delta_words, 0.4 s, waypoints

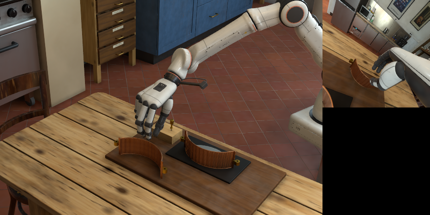R -8 921 1400, -19 96 -21, -63 -28 -72, 30, tips 21 41 177, 34 92 178, 9 92 178, -14 57 94, -30 55 84. Base. Camera 1055, 1 50 86, 100 -3 0

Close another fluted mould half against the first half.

R right 1 down 51 away 1 close 14t500508500i500493500m500496500r500501500l500500500
